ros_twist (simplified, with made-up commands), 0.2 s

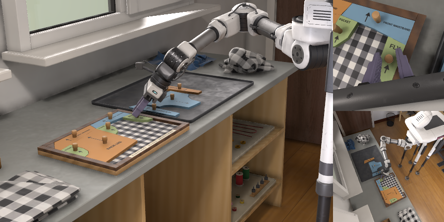R 750 248 46, 52 34 -79, 55 -83 0, 28. Base. Camera -329 1658 670, 53 -78 -33, -83 -55 -3

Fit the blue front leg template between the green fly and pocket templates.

twist: {linear: {x: 0.000, y: -0.009, z: 0.083}, angular: {x: 0.01, y: 0.01, z: -0.05}}
gripper: {position: 0.028}
cmd_vel: {linear: {x: 0.000, y: 0.000}, angular: {z: 0.00}}
